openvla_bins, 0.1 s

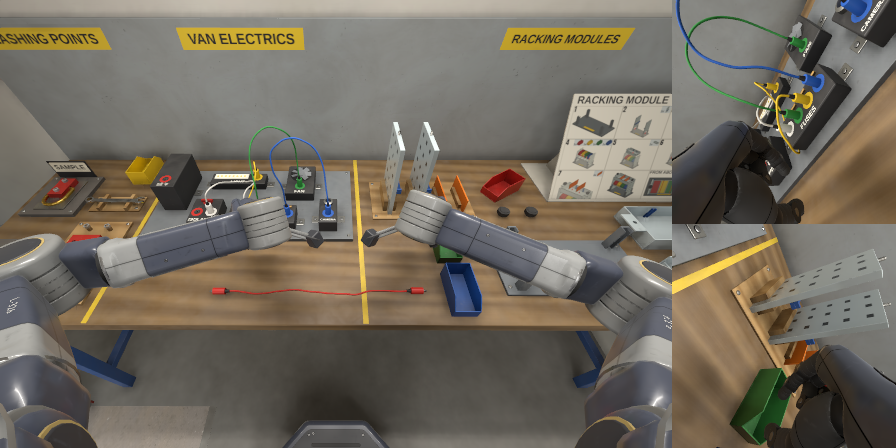R 215 26 648, 49 56 67, -4 -75 66, 15, tips 15 25 124, 15 68 126, 6 44 74, -10 40 66, -21 39 59. L -199 29 636, -50 55 67, 3 78 -62, 15, tips 15 -25 124, 16 -68 125, 6 -43 74, -10 -40 66, -22 -39 59. Base. Head 0 49. Camera 612, 0 -66 -75

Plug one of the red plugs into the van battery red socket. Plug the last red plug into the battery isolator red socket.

133 133 130 128 135 123 42 128 128 128 128 128 128 128 128 128 128 128 128 128 128 128 127 132 133 126 123 135 40 128 128 128 128 128 128 128 128 128 128 128 128 128 128 128 128 128 128 128 128
